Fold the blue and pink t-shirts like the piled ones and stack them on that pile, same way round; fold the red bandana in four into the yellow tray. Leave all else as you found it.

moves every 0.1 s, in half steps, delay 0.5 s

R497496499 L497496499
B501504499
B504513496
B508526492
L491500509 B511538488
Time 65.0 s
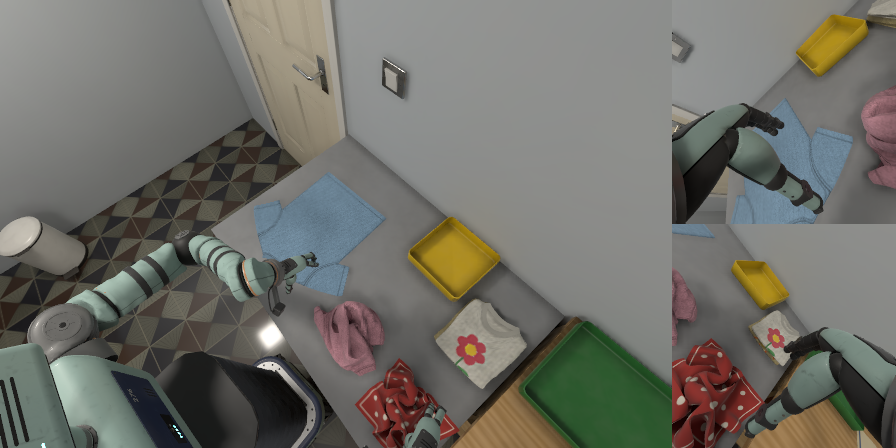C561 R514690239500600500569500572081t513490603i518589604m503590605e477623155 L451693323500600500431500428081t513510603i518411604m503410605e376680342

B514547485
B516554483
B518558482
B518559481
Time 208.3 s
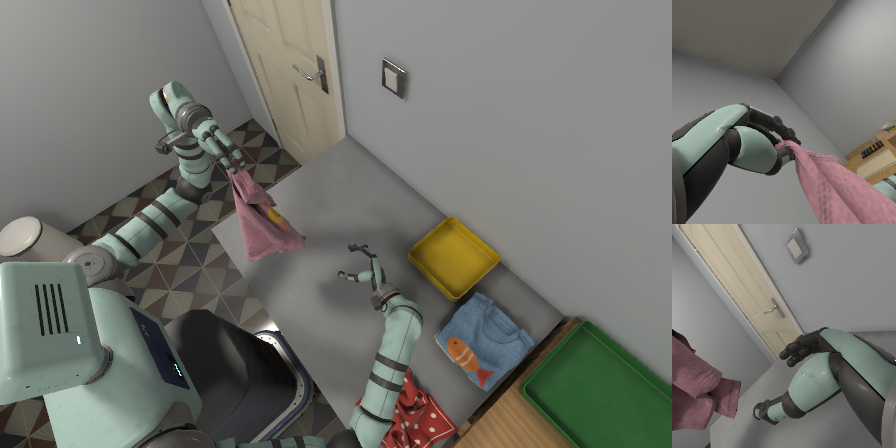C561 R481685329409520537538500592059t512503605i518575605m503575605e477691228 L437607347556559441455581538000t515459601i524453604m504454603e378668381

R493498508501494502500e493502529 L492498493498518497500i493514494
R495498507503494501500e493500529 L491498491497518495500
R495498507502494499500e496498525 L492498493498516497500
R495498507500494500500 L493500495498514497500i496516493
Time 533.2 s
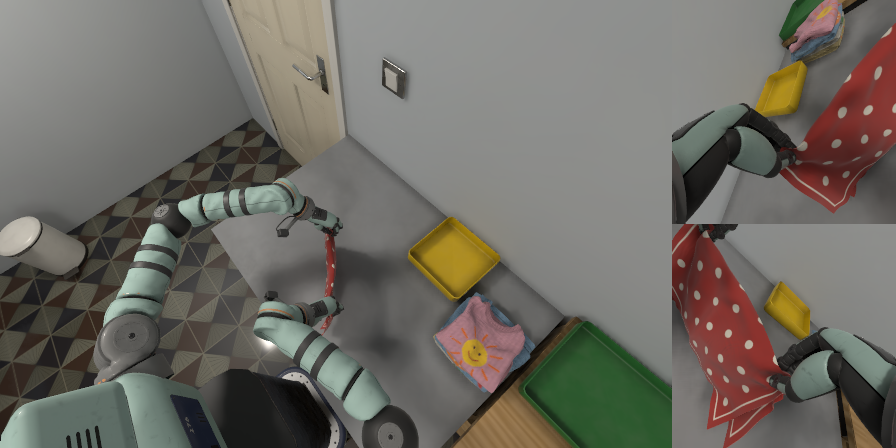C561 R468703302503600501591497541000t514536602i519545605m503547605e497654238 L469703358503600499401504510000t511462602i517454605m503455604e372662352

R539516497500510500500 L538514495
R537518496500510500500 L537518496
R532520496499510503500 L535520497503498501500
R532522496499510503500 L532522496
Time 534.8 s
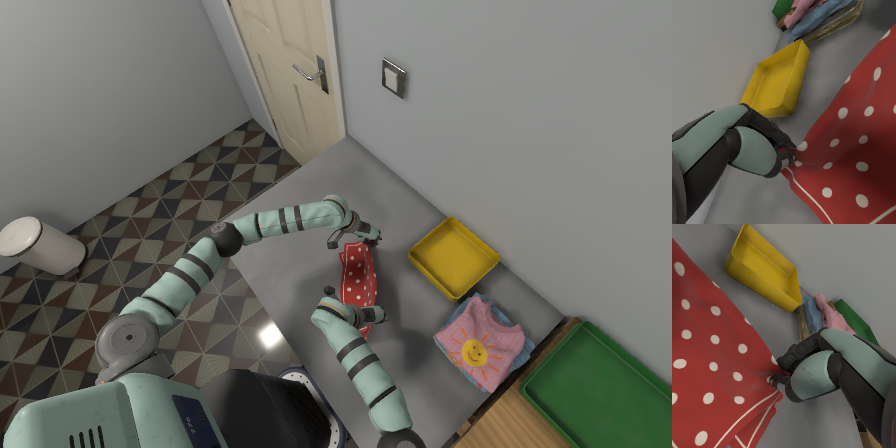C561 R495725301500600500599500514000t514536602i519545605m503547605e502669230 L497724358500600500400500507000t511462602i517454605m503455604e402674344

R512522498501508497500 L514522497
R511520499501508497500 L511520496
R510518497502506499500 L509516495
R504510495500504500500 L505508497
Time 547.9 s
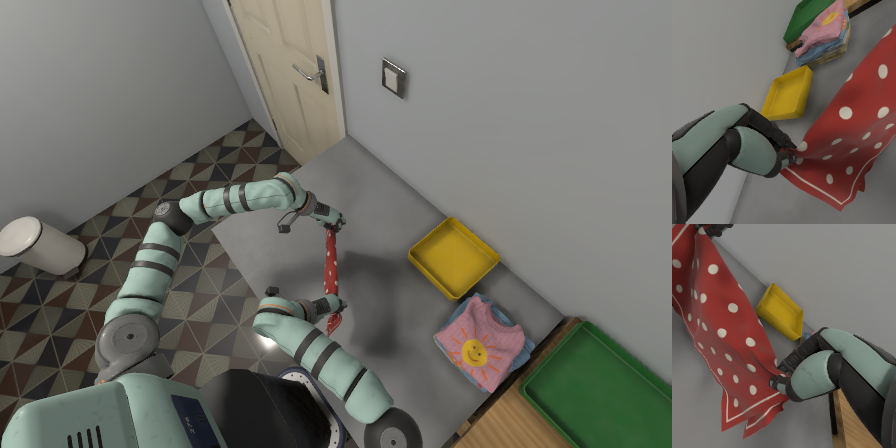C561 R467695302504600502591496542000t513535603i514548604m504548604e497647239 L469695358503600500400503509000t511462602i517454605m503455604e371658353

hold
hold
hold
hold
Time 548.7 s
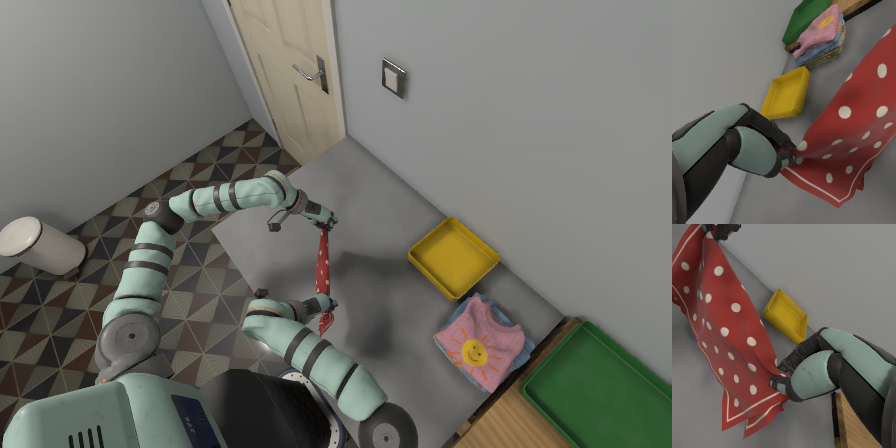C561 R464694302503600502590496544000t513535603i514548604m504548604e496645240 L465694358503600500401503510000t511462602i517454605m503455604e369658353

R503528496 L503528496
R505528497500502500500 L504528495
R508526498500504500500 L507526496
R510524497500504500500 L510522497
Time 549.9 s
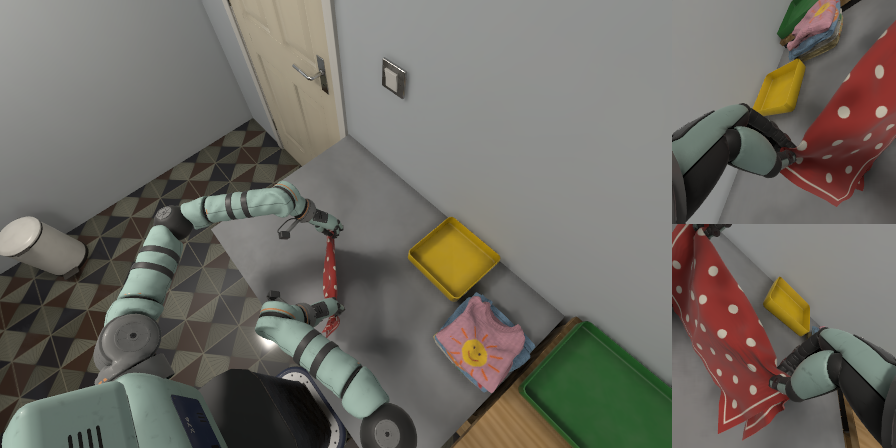C561 R469706302503600501593497538000t513535603i514548604m504548604e498655238 L470706358503600500401503510000t511462602i517454605m503455604e375665352

R532522496500510500500 L532522496
R532524496500510500500 L532524496501498502500
R530524497501510502500 L532526496
R530526497501510502500 L530526497501498502500
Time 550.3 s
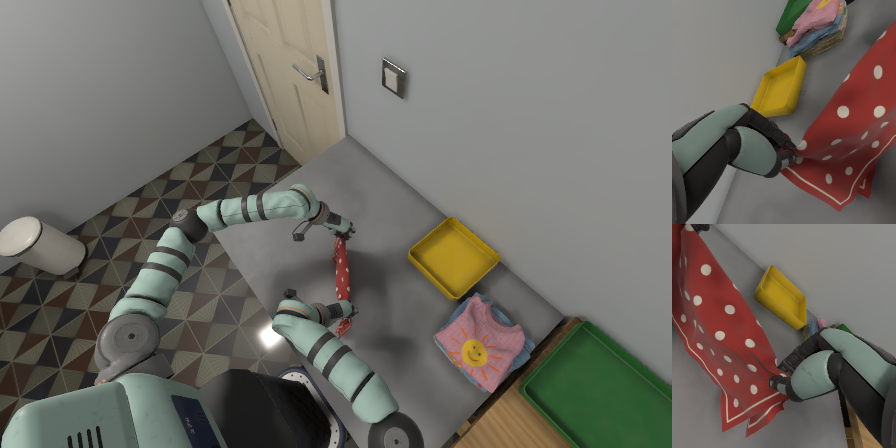C561 R477710301502600501595498531000t513535603i514548604m504548604e500658235 L479710358501600500400501509000t511462602i517454605m503455604e384668351

R530526497500510500500 L528526496
R528526496502510499500 L528526496502498499500
R525526495502510499500 L526526497
R525526495500510500500 L524526498
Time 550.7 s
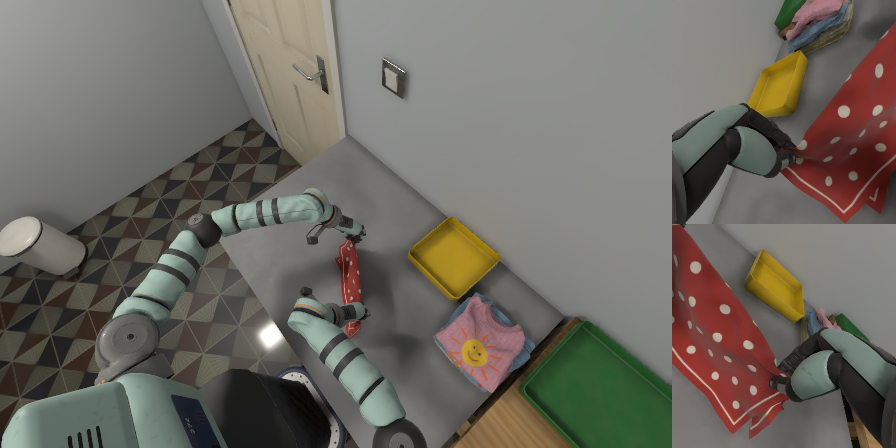C561 R484715301501600500597499524000t513535603i514548604m504548604e501661233 L485715358501600500400501509000t511462602i517454605m503455604e390671349

R523528496500510500500 L523524496
R521526497502508499500 L520524496500498500500
R519526497502508499500 L519526497
R516526496499508498500 L516524496
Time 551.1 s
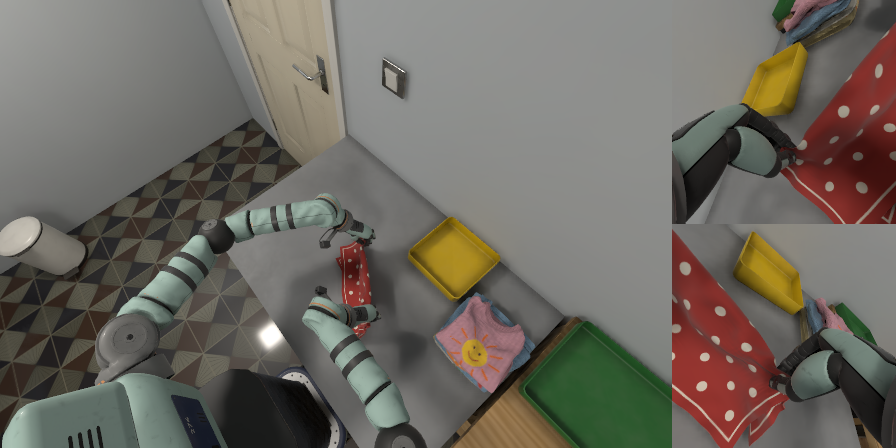C561 R490722301500600500599500517000t513535603i514548604m504548604e502665232 L492722357500600500400500507000t511462602i517454605m503455604e398674346

R512524498499508498500 L514522497
R512522498502508499500 L511522499
R510520497502506499500 L510522497
R507518496501506497500 L509518495
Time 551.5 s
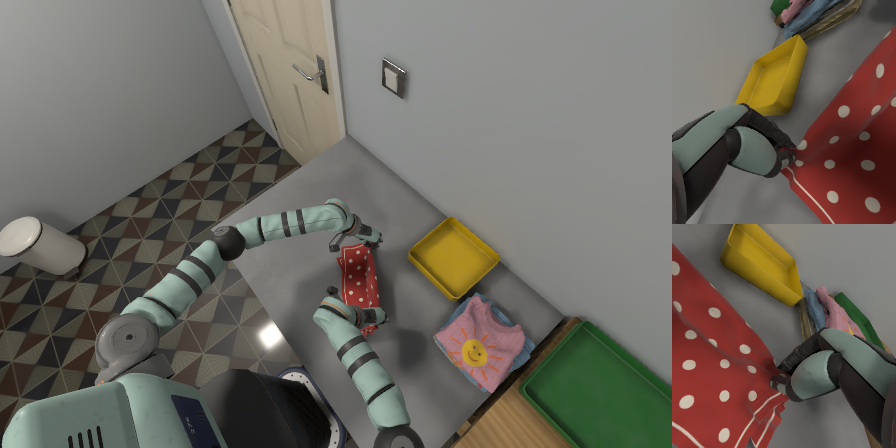C561 R496729301500600501600500509000t513535603i514548604m504548604e501670231 L498729357500600499400500507000t511462602i517454605m503455604e406678341

R505510497 L503508496
L500500496
hold
R498496497
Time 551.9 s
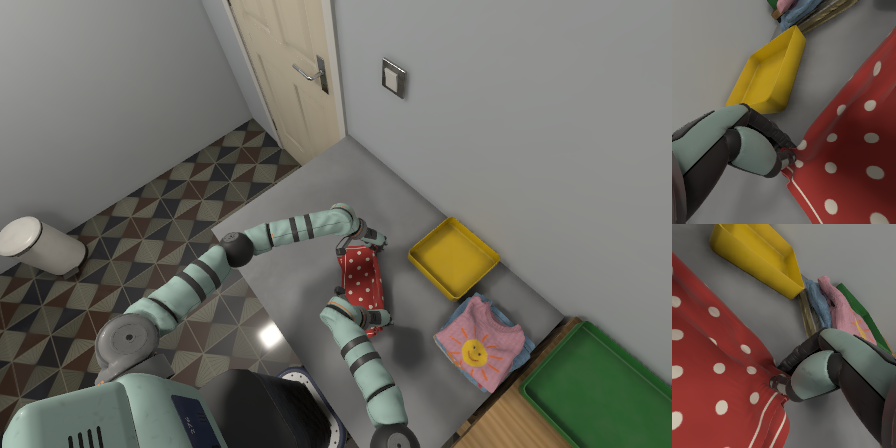C561 R500736301501600500600499503000t513535603i514548604m504548604e499673231 L501735357500600499400500506000t511462602i517454605m503455604e410680337

hold
hold
R501498497
R503498496t503519491i503486495m500493497
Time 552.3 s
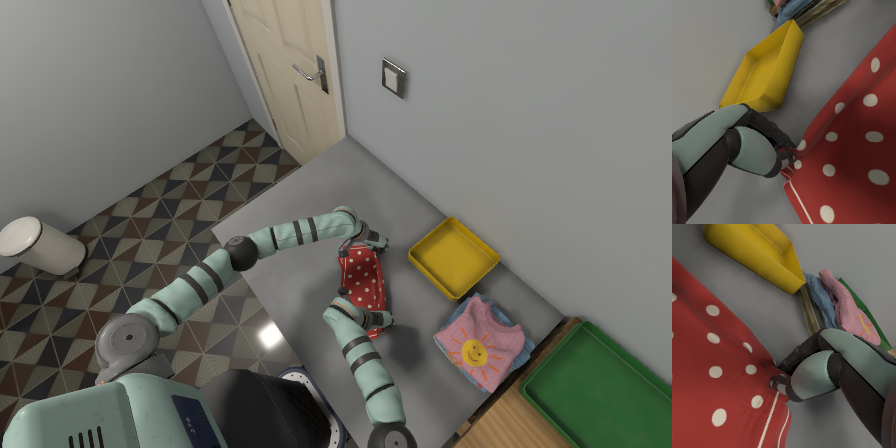C561 R501738301502600500600498501000t513535603i514548604m504548604e498674232 L502738357500600500400500506000t511462602i517454605m503455604e411680336

R503496496t501508497i503494498m500497499
R503496496t500493501i502503501m499504501
R503496498t499494501i501502501m499502501
R505496497t499488501i501508501m499508500
R505496497t499495501i501503500m500502500
R505496497t500493500i500506500m500506500
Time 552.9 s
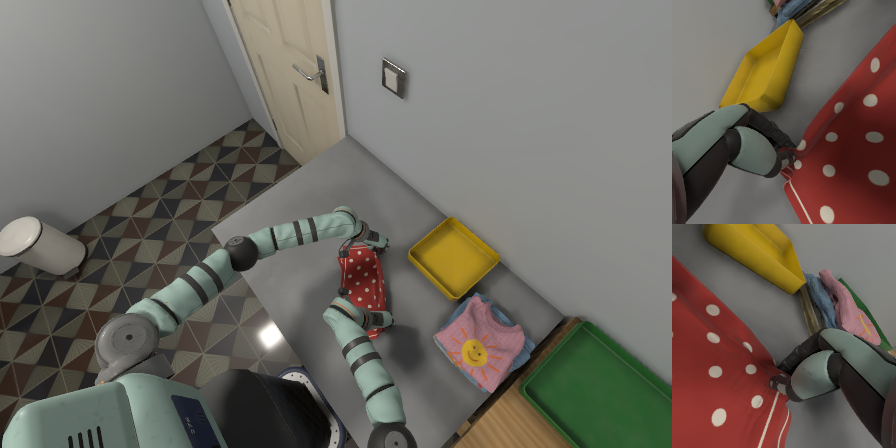C561 R501738301502600500600498501000t514535603i516548605m504548605e499674231 L502738357500600500400500506000t511462602i517454605m503455604e411680336

R505496497t500499500i500501500m500501500
R506496499t500494500i500506500m500506500
R508498498t500499500i500502500m500502500
R508498498t500494500i500506500m500506500
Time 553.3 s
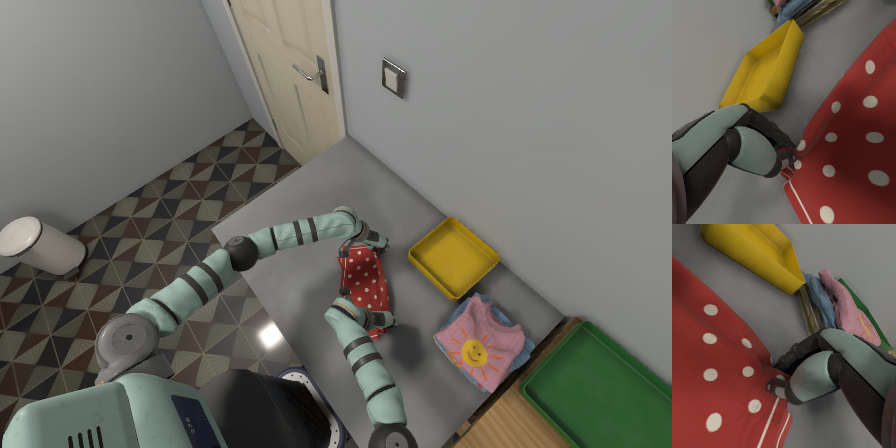C561 R502738301502600500600498501010t513529604i518551605m503551605e499674231 L502738357500600500400500506000t511462602i517454605m503455604e411680336

R508496498t500492500i500507500m500507500
R508496498
R510496497
R510496497
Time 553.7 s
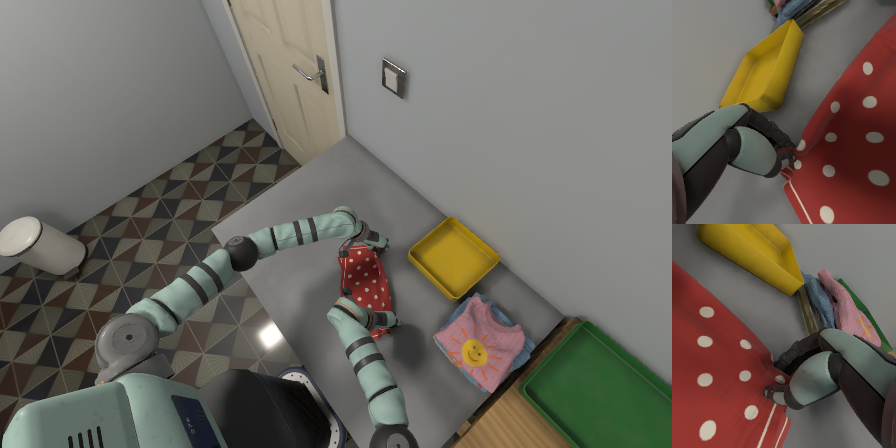C561 R504738301502600500600498501022t513522604i518557605m503557605e499674231 L502738357500600500400500506000t511462602i517454605m503455604e411680336

R511496496501500497500
R514496497
R517496497500500500500
R517496497
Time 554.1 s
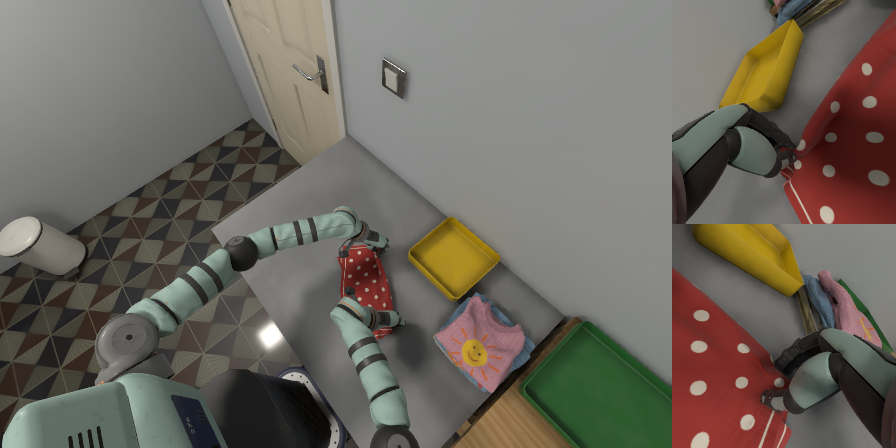C561 R506738301502600500600498501034t513516604i518563605m503563605e499674230 L502738357500600500400500506000t511462602i517454605m503455604e411680336

R514496497
R509496495
R503494496
R501490497
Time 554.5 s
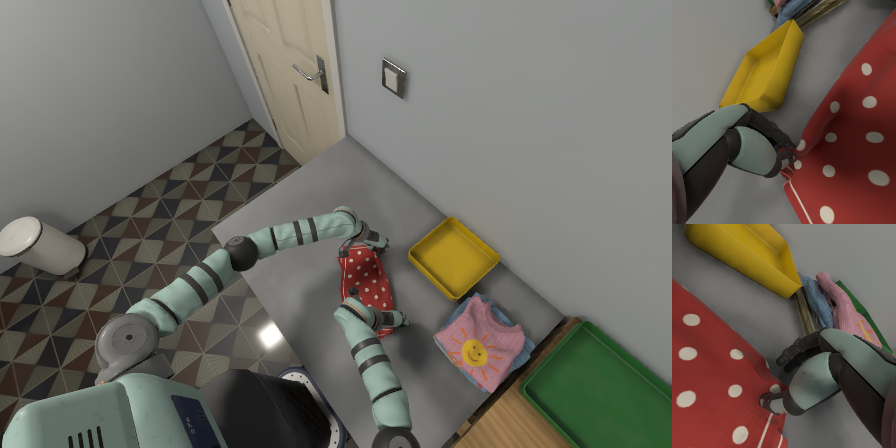C561 R509738301503600500600497501038t512514604i518564605m503564605e500674230 L502738357500600500400500506000t511462602i517454605m503455604e411680336

R499484498
R496478497
R496476497
R496480497
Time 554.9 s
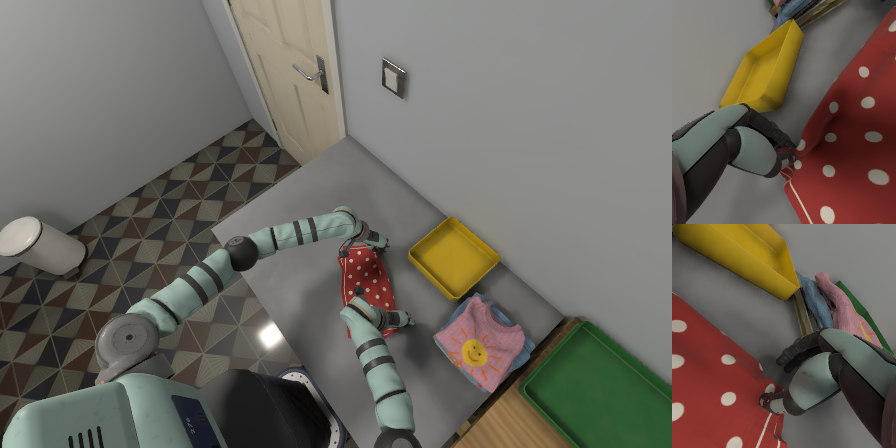C561 R512738300503600500600497501038t512514604i518564605m503564605e501674229 L502738357500600500400500506000t511462602i517454605m503455604e411680336

hold
hold
R494498494500494500500
R487498489501488497500i500501500m500501500
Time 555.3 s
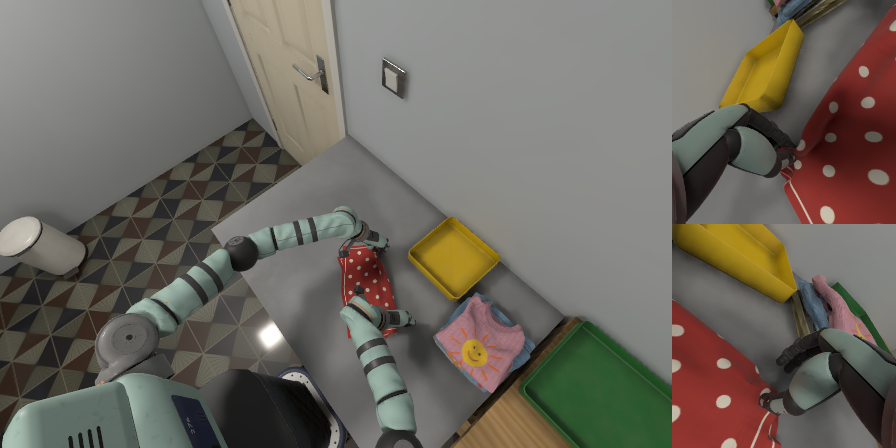C561 R511734300503600500600497501038t512514604i518564605m503564605e502672229 L502738357500600500400500506000t511462602i517454605m503455604e411680336

R482498485501482497500
R481496483501480497500t500499500
R480496484501478497500
R480498484501474497500i500501500m500501500
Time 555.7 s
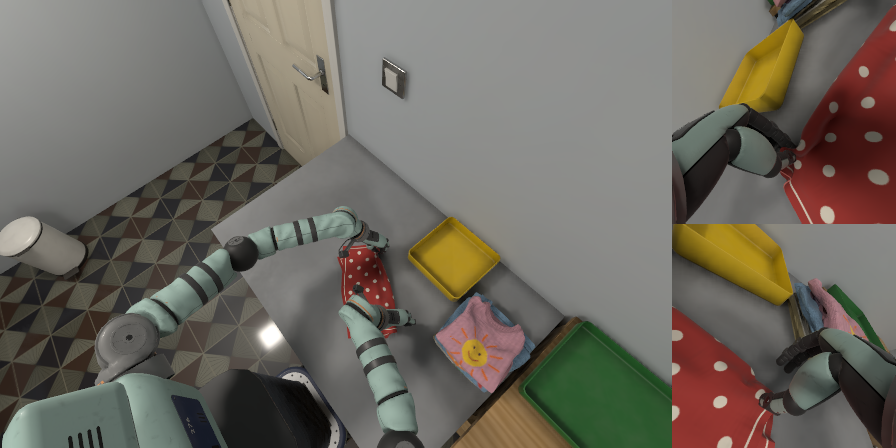C561 R511733300503600500600497501038t512514604i518564605m503564605e502671228 L502738357500600500400500506000t511462602i517454605m503455604e411680336

R480500484503472496500t500499500
R482500485502472495500t500499500i500501500
R483498486500472496500
R487498489501470497500t500499500i500501500m500501500
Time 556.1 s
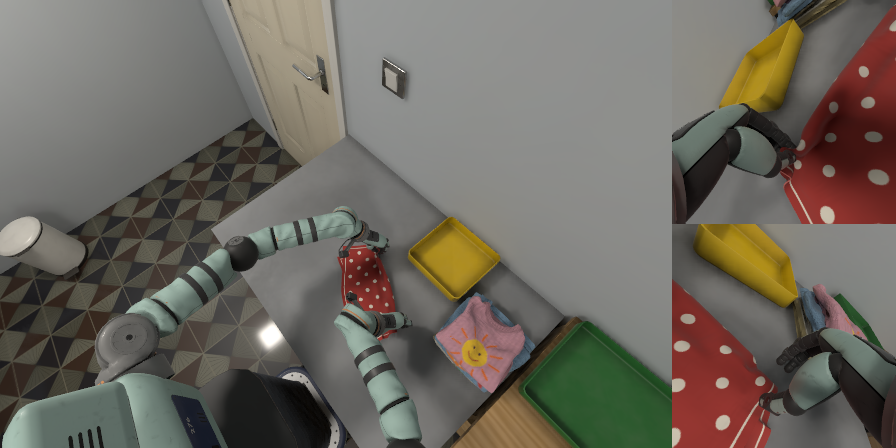C561 R508733298505600501599495513039t512514604i518565605m503565605e505671225 L502738357500600500400500506000t511462602i517454605m503455604e411680336

R492500490503472496500
R494500494503474496500e512492484
R495504496501484497500
R498510497 L497496499
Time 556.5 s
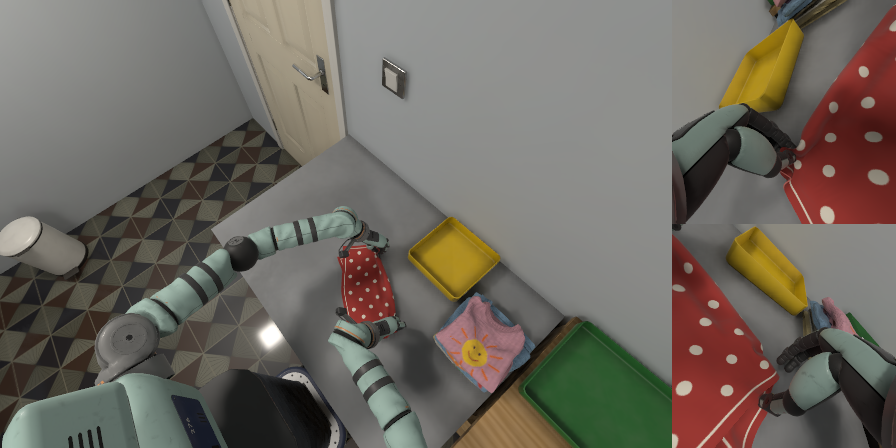C561 R504733295508600504594492533040t512513604i518566605m503566605e508672220 L502738357500600500400500506000t511462602i517454605m503455604e411680336

R499514498
R499516498
R499516498
R499514498
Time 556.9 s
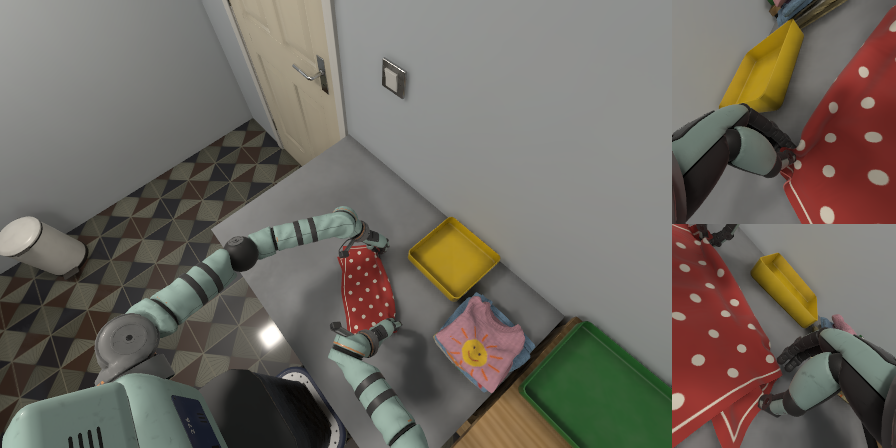C561 R502734294510599506585488552042t512512604i518566605m503567605e511671215 L502738357500600500400500506000t511462602i517454605m503455604e411681336

R499506498
hold
Rt501499500
hold
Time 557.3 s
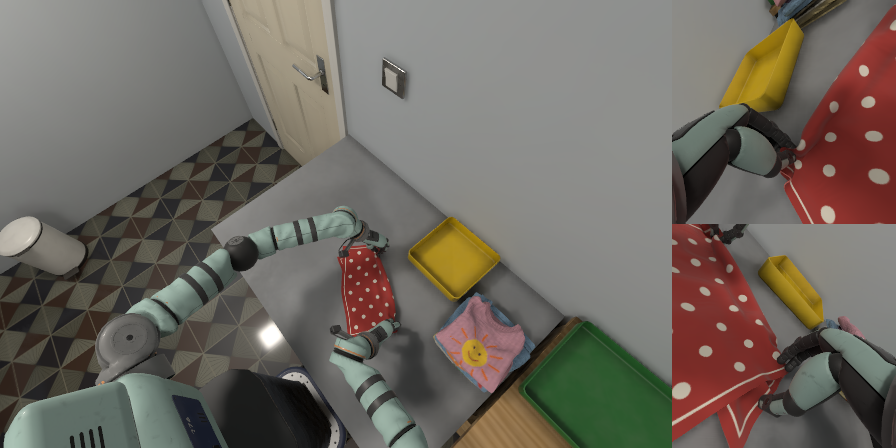C561 R502737294510599506583488554042t512512604i518567605m503567605e510672215 L502738357500600500400500506000t511462602i517454605m503455604e411681336

Rt501497500i500502500m500502500
R496500497500504500500
R495502498500508500500t501496500i500503500m500502500
R495502498500510500500t501495500m500502500
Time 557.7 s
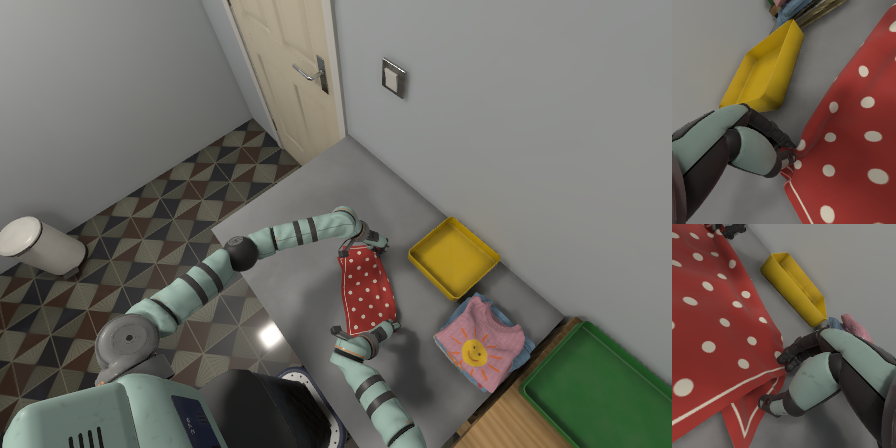C561 R502739294510599506583488554042t512512604i518567605m503567605e510674215 L502738357500600500400500506000t511462602i517454605m503455604e411681336

R495502498499510503500t501494501i500502500
R495502498499508503500t501492501i500503500m500503500
R495502498500508500500i500502500m500502500
R494502497500508500500t502491500i500503500m500503500
R494502497500508500500t502491499i500503500m500503500
R494504497500508500500t502491499i500503500m500503500
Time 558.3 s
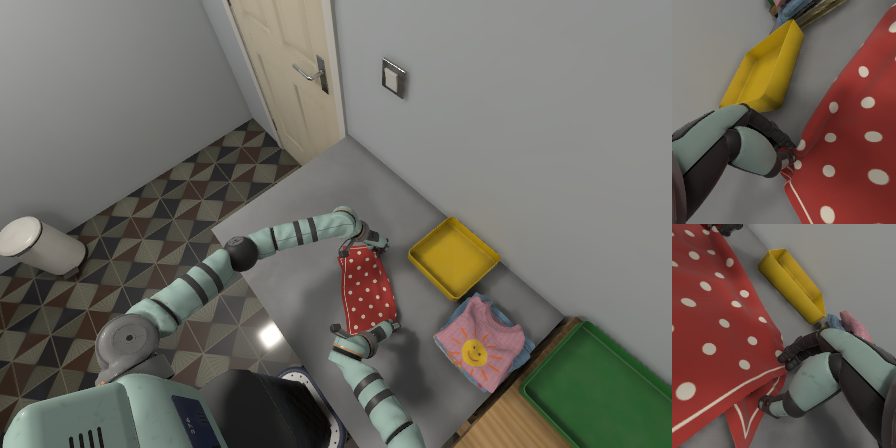C561 R501739294510599506586489550045t512511604i518569605m503569605e509674216 L502738357500600500400500506000t511462602i517454605m503455604e411681336

R494504497500506500500t502491499i500504500m500504500
R492502498500506500500
R493502499500506500500t502493499i500504500m501504500
R495502498500506500500
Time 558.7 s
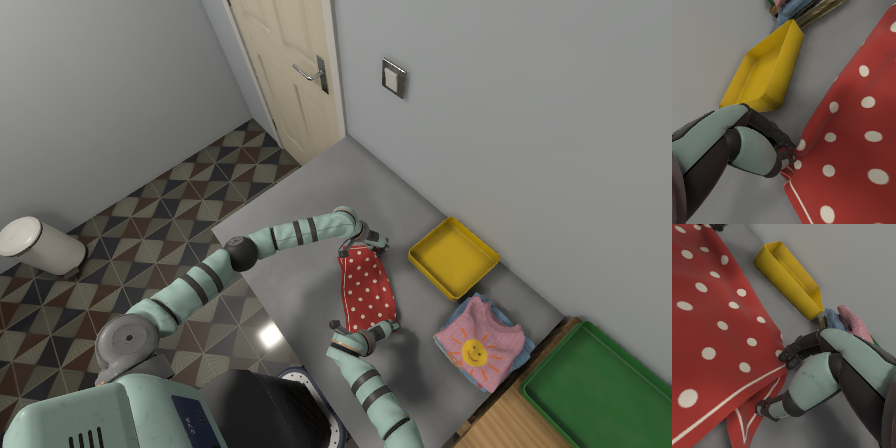C561 R500739294508600504589491544055t512505605i518572605m503572605e508675217 L502738357500600500400500506000t511462602i517454605m503455604e411681336

R495502498500506500500t502496500i500504500m500504500
R495502498500506500500
R495502498500506500500i499503500m500503500
R494502497500506500500m500502500
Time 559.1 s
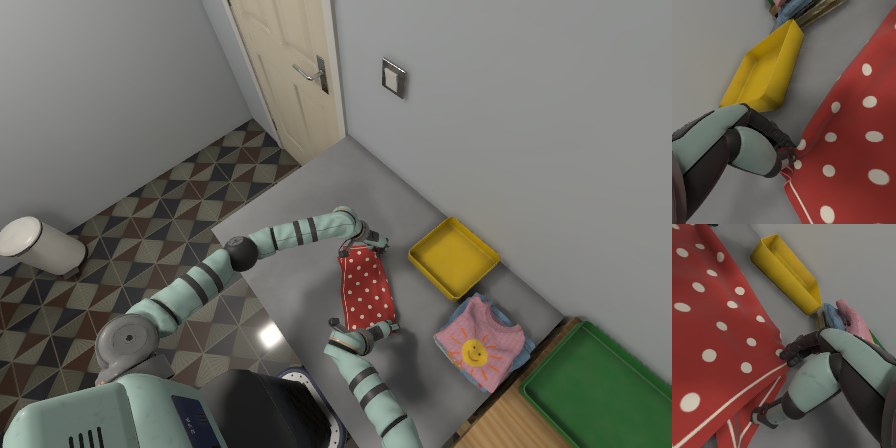C561 R499739294508600504591491540067t513497604i518576605m503576605e507676219 L502738357500600500400500506000t511462602i517454605m503455604e411681336

R494502497t501499500i500503500m500503500
R495502498502504499500
R495502498502506499500t501498500i500503500m500503500
R494502497t501498500i500502500m500503500
